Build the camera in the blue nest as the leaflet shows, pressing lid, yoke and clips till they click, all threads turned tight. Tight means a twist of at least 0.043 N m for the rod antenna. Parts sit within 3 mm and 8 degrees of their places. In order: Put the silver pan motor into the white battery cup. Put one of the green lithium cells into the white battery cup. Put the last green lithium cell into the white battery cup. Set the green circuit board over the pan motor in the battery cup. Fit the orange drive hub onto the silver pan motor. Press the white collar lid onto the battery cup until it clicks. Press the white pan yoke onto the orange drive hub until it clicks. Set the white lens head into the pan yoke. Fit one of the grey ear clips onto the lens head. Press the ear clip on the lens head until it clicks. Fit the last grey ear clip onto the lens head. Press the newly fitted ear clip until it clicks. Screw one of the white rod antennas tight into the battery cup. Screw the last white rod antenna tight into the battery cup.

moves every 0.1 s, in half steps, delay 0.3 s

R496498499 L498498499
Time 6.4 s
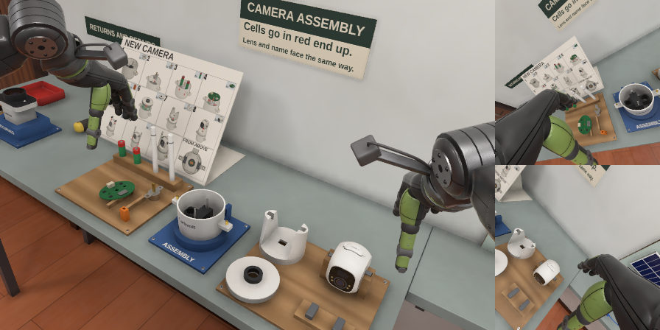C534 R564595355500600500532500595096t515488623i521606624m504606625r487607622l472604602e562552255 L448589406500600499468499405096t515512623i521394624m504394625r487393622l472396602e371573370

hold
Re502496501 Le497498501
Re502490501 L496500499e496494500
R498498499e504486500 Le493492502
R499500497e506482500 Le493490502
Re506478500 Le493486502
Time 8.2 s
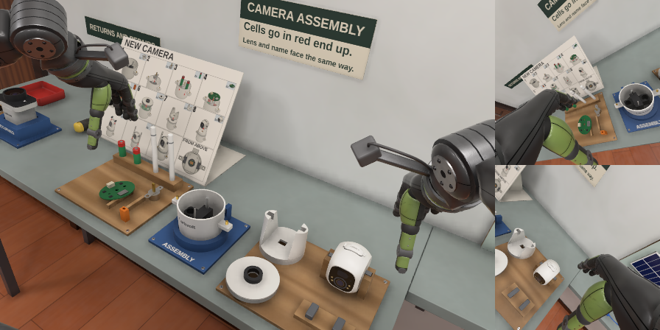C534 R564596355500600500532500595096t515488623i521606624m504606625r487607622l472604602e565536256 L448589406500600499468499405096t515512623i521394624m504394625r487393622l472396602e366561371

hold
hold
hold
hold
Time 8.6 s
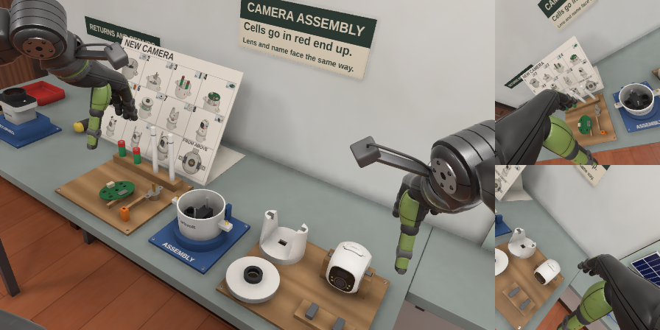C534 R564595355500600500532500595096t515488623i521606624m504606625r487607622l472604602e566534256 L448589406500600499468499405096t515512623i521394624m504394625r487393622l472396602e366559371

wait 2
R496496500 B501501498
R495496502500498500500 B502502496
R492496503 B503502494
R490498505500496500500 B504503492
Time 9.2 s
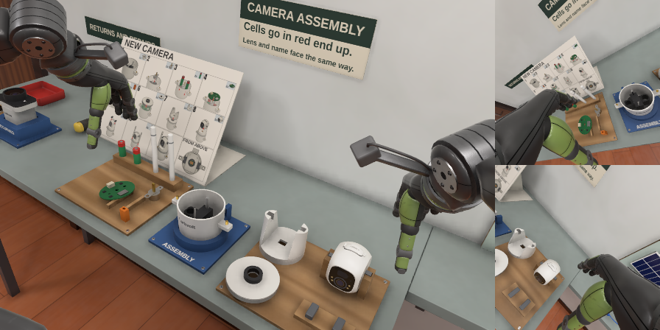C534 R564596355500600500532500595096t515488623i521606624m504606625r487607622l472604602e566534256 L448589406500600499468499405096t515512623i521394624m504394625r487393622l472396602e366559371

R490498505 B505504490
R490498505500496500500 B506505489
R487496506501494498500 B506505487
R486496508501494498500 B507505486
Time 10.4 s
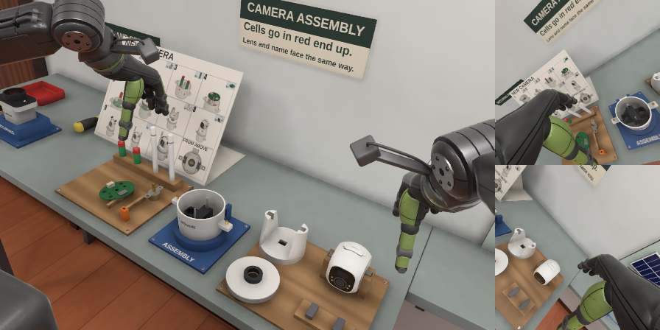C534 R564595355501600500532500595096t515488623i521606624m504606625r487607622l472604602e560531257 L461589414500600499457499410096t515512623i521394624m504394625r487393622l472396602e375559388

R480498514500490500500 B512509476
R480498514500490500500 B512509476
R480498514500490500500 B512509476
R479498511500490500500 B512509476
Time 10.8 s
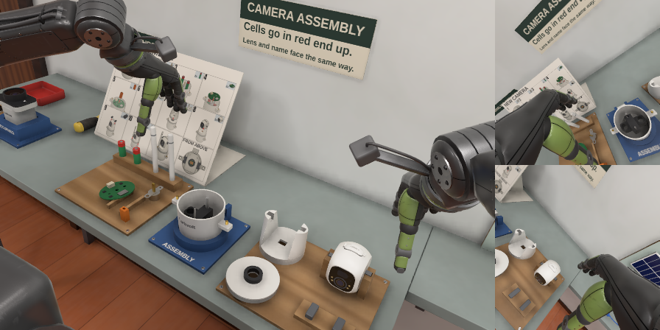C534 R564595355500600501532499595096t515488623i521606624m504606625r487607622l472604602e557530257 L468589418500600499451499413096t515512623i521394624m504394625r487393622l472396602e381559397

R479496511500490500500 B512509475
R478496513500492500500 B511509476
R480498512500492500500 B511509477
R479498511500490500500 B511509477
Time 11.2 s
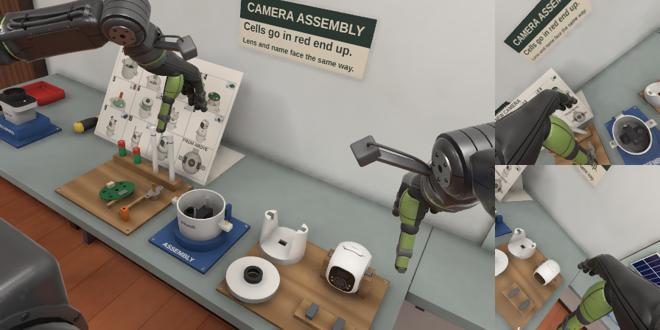C534 R564596355500600500532500595096t515488623i521606624m504606625r487607622l472604602e554530257 L478589422499600499445499417096t515512623i521394624m504394625r487393622l472396602e388559407

R480498512500490500500 B511508477
R480498512500492500500 B511508479
R483498511500492500500 B510508480
R484498509502492501500 B510508481
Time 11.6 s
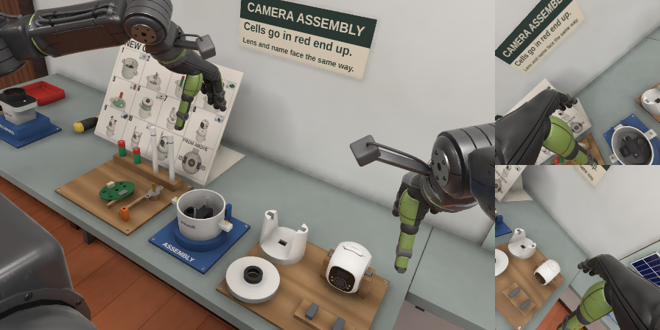C534 R564595355500600500532500595096t515488623i521606624m504606625r487607622l472604602e551529258 L486589424499600499439499421096t515512623i521394624m504394625r487393622l472396602e396559417

R484496509502494501500 B509507482
R484496507500494500500 B508506483
R484498507500494500500 B507506484
R487498506500494500500 B507505486
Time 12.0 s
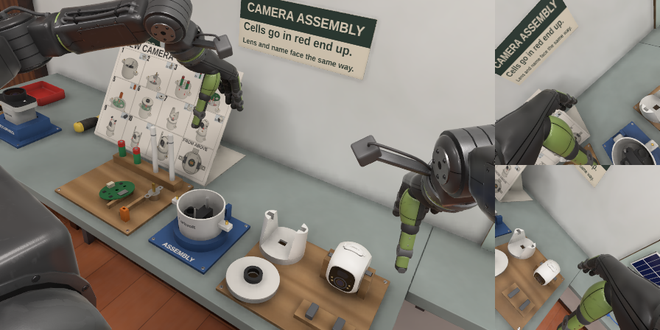C534 R564596355500600500532500595096t515488623i521606624m504606625r487607622l472604602e549528258 L494589427499600499434499425096t515512623i521394624m504394625r487393622l472396602e404559424

R489498506500494500500 B506505488
R490498505 B505504489
R490498503500498500500 B504504491
R492496503501498498500 B504503493
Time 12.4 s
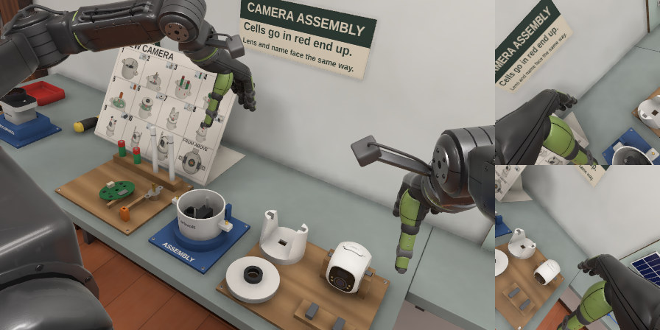C534 R564595355500600500532500595096t515488623i521606624m504606625r487607622l472604602e547528258 L500589427499600499431499428096t515512623i521394624m504394625r487393622l472396602e410559430

R493496502501498498500 B503502495
R496498500500498500500 B502501496
hold
hold
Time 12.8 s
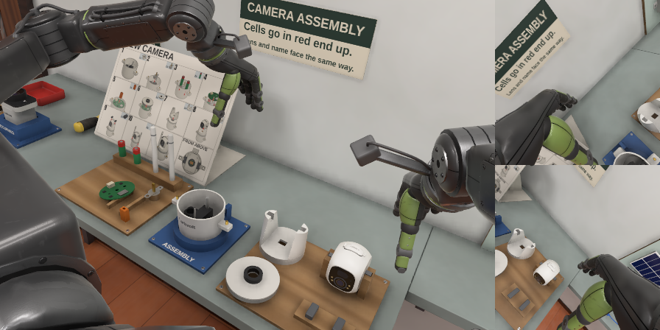C534 R564595355501600500533499595096t515488623i521606624m504606625r487607622l472604602e546528259 L503589428499600499429499430096t515512623i521394624m504394625r487393622l472396602e414559433

hold
hold
hold
hold
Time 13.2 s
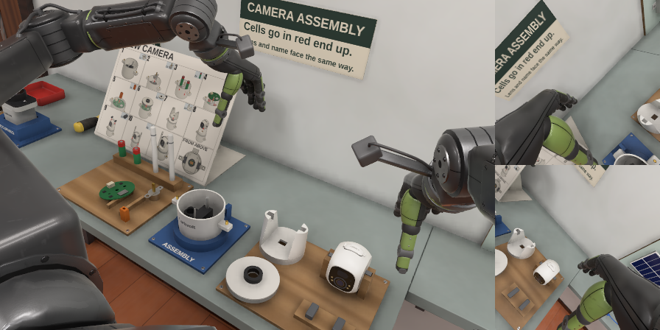C534 R564595354500600500532500595096t515488623i521606624m504606625r487607622l472604602e546528258 L504589428499600499429499430096t515512623i521394624m504394625r487393622l472396602e415559434

Li499500500m500504500
Li498500500m500524497r500516501l500505502
Li496500500m501551480r500543492l502529507
Li495500500m502556456r502563465l506558492
Lm502536456r503549448l507559464
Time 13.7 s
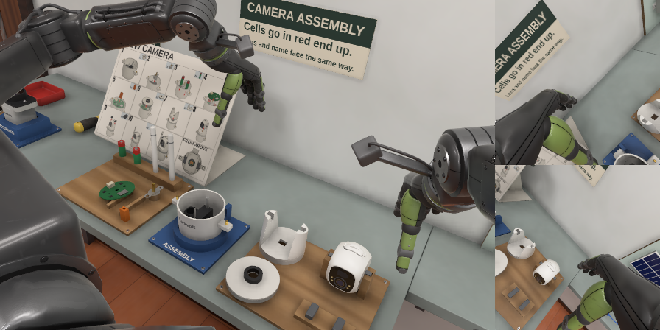C534 R564595355500600500532500595096t515488623i521606624m504606625r487607622l472604602e546528258 L504589428499600499429499430096t515512623i521394624m504396625r487393622l472396602e415559434

Lm501513472r502524456l505535455
Lm501503491r501504479l501508465
Lm500501495l500500488
R496498499 L496498499t500497501i500503501r500499496l501500494
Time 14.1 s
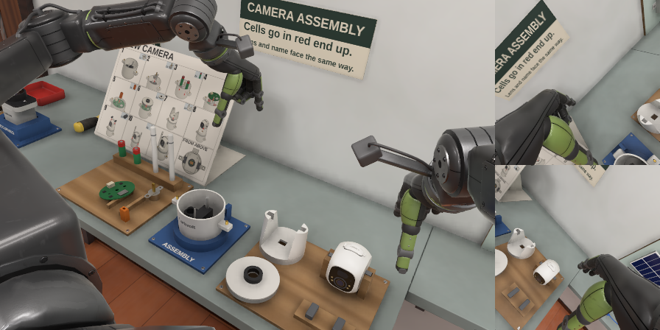C534 R564595354500600500532500595096t515488623i521606624m504606625r487607622l472604602e546528258 L504589428499600499429499430072t515512623i516396624m506455582r490459581l479460584e415559434

R482496502500494500500 L477500500500490500500t500488501i500512501
R464492503500486500500 L452502503500480500500t500489501
R442488505500478500500 L425504505501468498500t500487500i500511499r500500499
R424486509500472500500 L405506506501458498500t500489500i500510500
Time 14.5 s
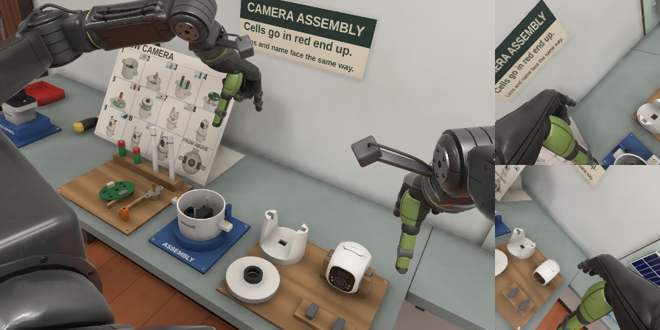C534 R564596355500600500532500595096t515488623i521606624m504606625r487607622l472604602e546528258 L503589428499600499429499429069t515511623i515398625m506456575r490460568l479461561e415559434

R419488509499468497500 L395508506500454500500t500487500i500512500
R424488509499468497500 L394508508500452500500t500486500i500513500e438496500
R439490508500474500500 L395514511500448500500t500488500i500511500e435486496
R455492506499482502500 L399520512499442502500t500490500i500505500e438472493
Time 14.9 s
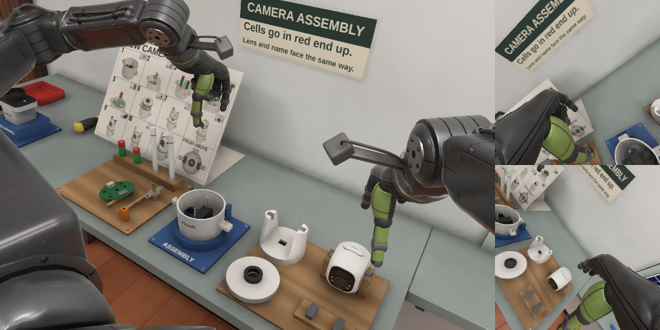C534 R551594356501600500515500599096t515488623i521606624m504606625r487607622l472604602e546528258 L487590429500600500450500414045t515495624i515414625m506456575r490460566l479461559e405560435

R474496501499490502500 L413536515497434501500t500498500i500504500e456468492
L427552521497428501500t500498500e477470493
L451574522499436502500i500504500e499478497
L473588520502452501500t501486497i501515497m500500498r500500498l500499499e514494501
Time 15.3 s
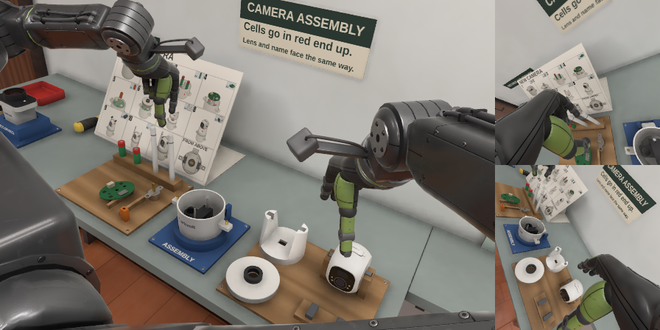C534 R539592358502600499497501600096t515488623i521606624m504606625r487607622l472604602e546527260 L465594432501600500488500401025t515481624i515425626m506457575r490460566l479461559e391557434

L488598515500472500500t500497499i500504499m500500499r500500499l500499500e518516505
L496600509500486500500t499501500i499497500r500501500e519534507
L499598504m500500501r500500501l500500501e519540507
L500590500e519540505
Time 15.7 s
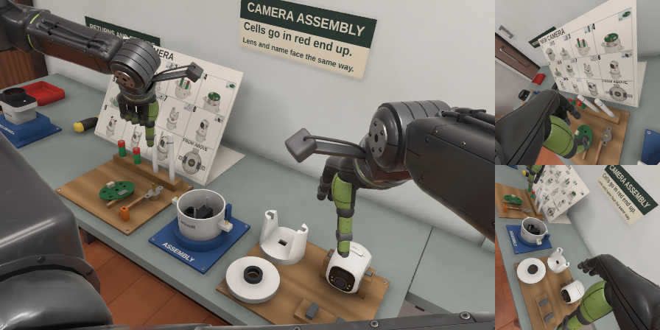C534 R539592358501600499497501600096t515488623i521606624m504606625r487607622l472604602e546527260 L455612437501600500530500405014t516475623i516435624m506457574r490460566l479461559e389553433

L500574500e516530504
L500556500
L501530498
L499510497
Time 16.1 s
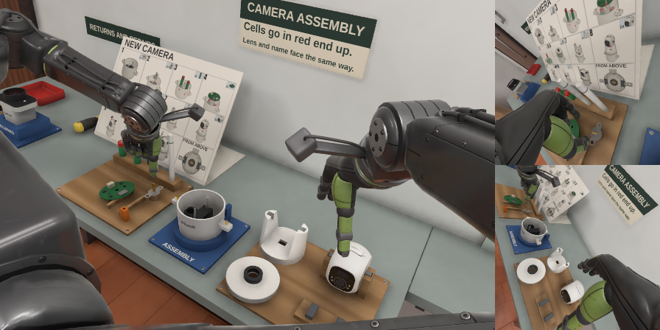C534 R539592358501600499497501600096t515488623i521606624m504606625r487607622l472604602e546527260 L455630438500600500534500406021t515479624i515428625m506457574r490460566l479461560e393561434

hold
hold
hold
hold
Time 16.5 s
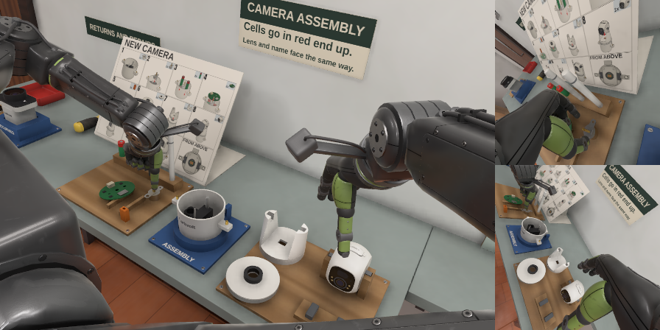C534 R539592358501600499497501600096t515488623i521606624m504606625r487607622l472604602e546527260 L455639438501600500533500406022t515479624i515428625m506457574r490460566l479461560e395564435

R498496499 L499494497
hold
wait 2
L499512497499500502500
L498528495499498502500
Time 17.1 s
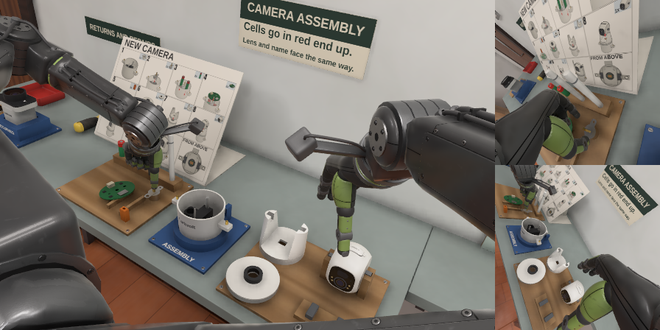C534 R539592358501600499497501600096t515488623i521606624m504606625r487607622l472604602e546526260 L455638438501600500533500406022t515479624i515428625m506457574r490460566l479461560e395564435

L498534495
L500532496
L499528497
L499524497500500500500
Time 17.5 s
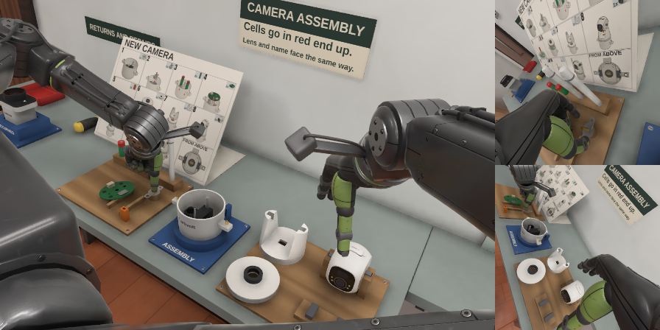C534 R539592358501600499497501600096t515488623i521606624m504606625r487607622l472604602e546526260 L455641437500600499534500406022t515479624i515428625m506457574r490460566l479461560e396566435

L499514497
hold
hold
L498498499t500495500i500504500
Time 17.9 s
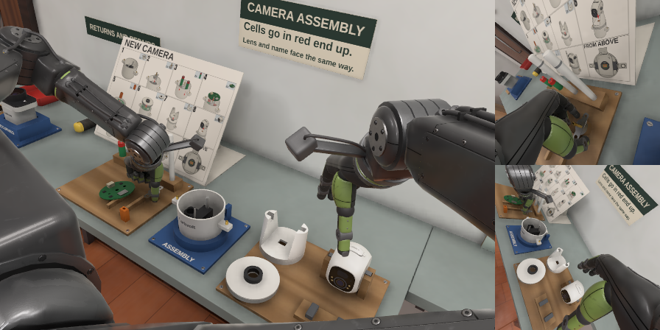C534 R539592358501600499497501600096t515488623i521606624m504606625r487607622l472604602e546526260 L455648437500600499534500406022t515479624i515428625m506457574r490460566l479461560e398569435

hold
Li500504500
Lt500496500i500504500
Li500504500
Lt500496500i500504500
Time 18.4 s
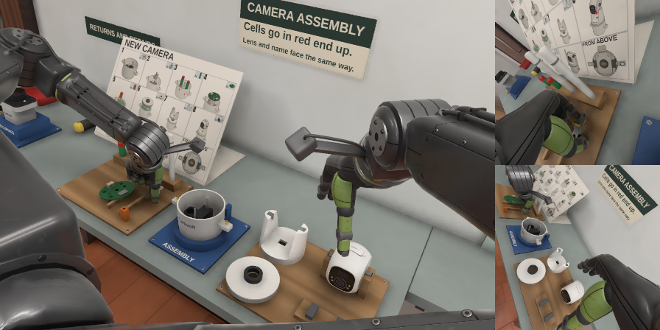C534 R539592358501600499497501600096t515488623i521606624m504606625r487607622l472604602e546526260 L455649437500600499534499406017t515476624i515430625m506457574r490460566l479461560e398569435

Lt500499500i500502500
Lt501494498i501506498m500500499r500500498l500500499
Lt501489497i501511497m500500497r500500497l500500497
L500496500t501488497i501512497l501500497
L500486500t501488497m500500497r500500497
L499472497i502512497m500500497r500500497l501499498
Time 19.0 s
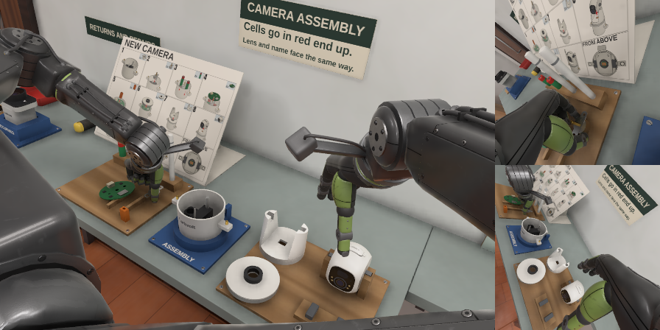C534 R539592358501600499497501600096t515488623i521606624m504606625r487607622l472604602e546526260 L455649437499600499534500406013t515473624i515433626m506457574r490460566l479461560e398569435

L499468497t501488497m500500497l501500498
L499472497m500500497r500500497l500500498e497482501
L498482499m500500497r500500497l500500498
hold
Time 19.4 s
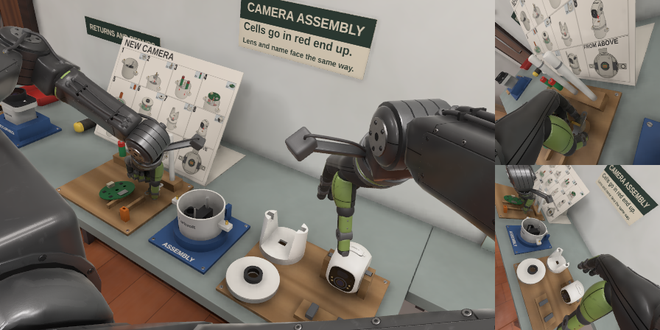C534 R539592358501600499497501600096t515488623i521606624m504606625r487607622l472604602e546526260 L455646437499600499534500406012t515472624i515435625m506456570r490460562l479460556e397568435

Lm500500497r500499497l500499498
hold
L499496497500504500500
L500486494500520500500m500499498r500499499l500499498
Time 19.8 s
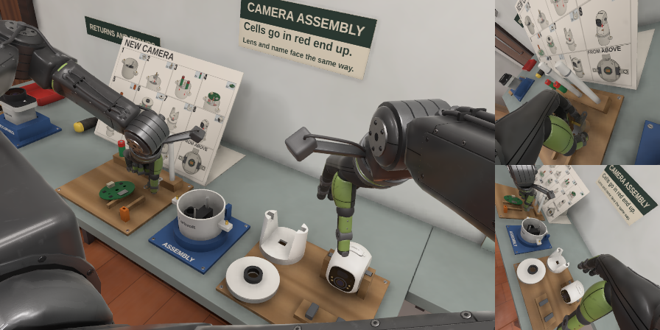C534 R539592358501600499497501600096t515488623i521606624m504606625r487607622l472604602e546527260 L455642437500600499534499406012t515472624i515435625m506456567r490460559l479460554e396566435

L502476488500538500500
L504464484500558500500
L503456482500574500500r499499499
L503454480500580500500e418478483
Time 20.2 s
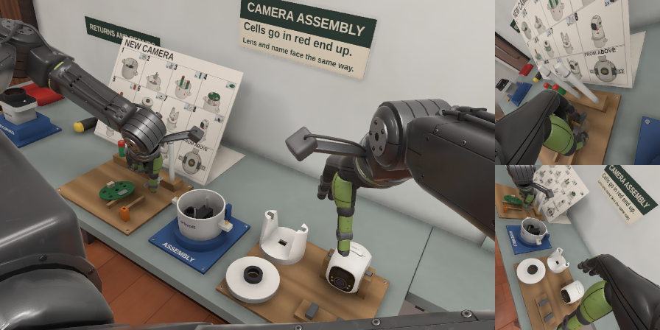C534 R539592358501600499497501600096t515488623i521606624m504606625r487607622l472604602e546527260 L456641436499600499524499403012t515472624i515435625m506456564r490459557l478459552e395565435

L504454478500580500500e421482478
L508456479500582500500e422486474
L511458478498582499500
L516464476498582499500
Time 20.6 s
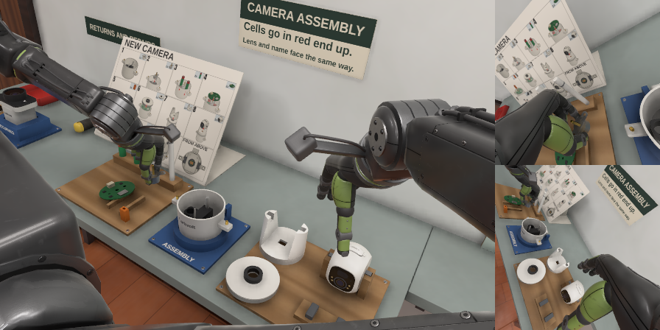C534 R539592358501600499497501600096t515488623i521606624m504606625r487607622l472604602e546527260 L457632432499600499471499404012t515472624i515435625m506455563r490458556l478458551e382561432

L522472476500582500500
R499498497 L529480475501582498500
L534486473501582498500
L539490470501582498500
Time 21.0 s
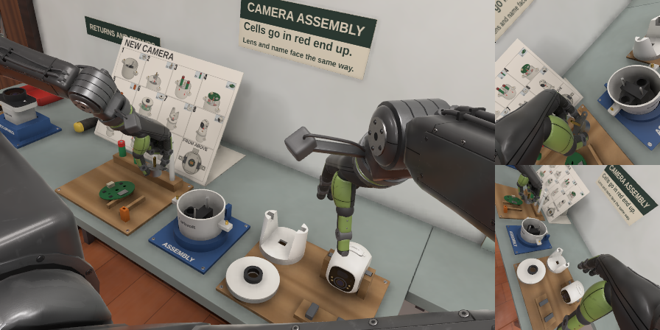C534 R539592358501600499497501600096t515488623i521606624m504606625r487607622l472604602e546527261 L460624428499600499421498439012t515472624i515435625m506455563r490458556l478458551e367560427

L541492471501582498500e547482518
L541494471500582500500e556480522
L542492469498582499500
L541492467499584497500
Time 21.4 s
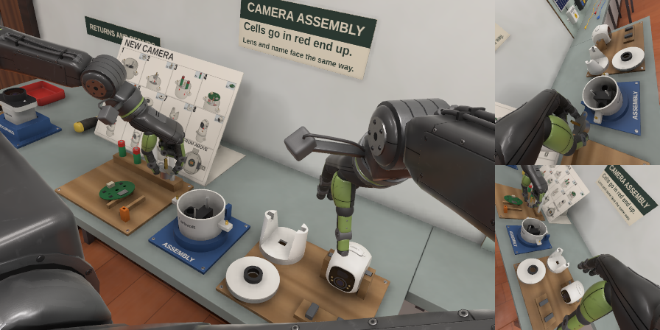C534 R539592358501600499497501600096t515488623i521606624m504606625r487607622l472604602e546527261 L468621422500600499400500495012t515472624i515435625m506455563r490458556l478458551e368559427

L540492468499584497500
L539492470498582499500
L539496470498580499500e596510512
L534516473499568497500e592518506
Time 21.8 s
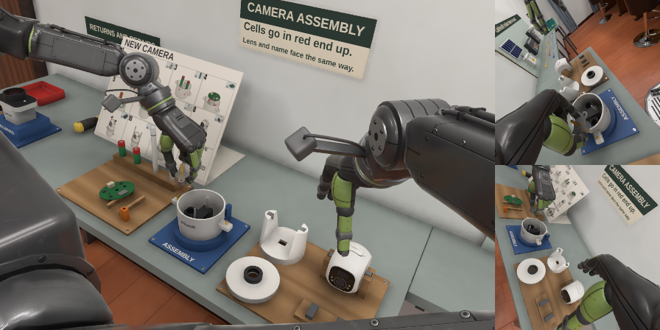C534 R539592358501600499497501600096t515488623i521606624m504606625r487607622l472604602e546527260 L477620416500600499415501553012t515472624i515435625m506455563r490458556l478458551e382557432

L525536480499552497500e575524501
L511546489500528500500
L503542497500510500500
L498526499
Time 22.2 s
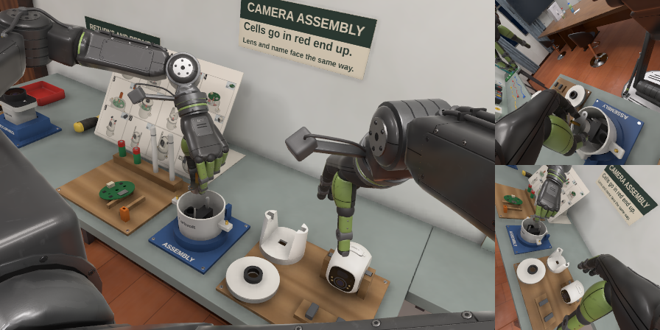C534 R539592358501600499497501600096t515488623i521606624m504606625r487607622l472604602e546527260 L485622411500600498455502589012t515472624i515435625m506455563r490458556l478458551e402560435

hold
hold
hold
L501498498
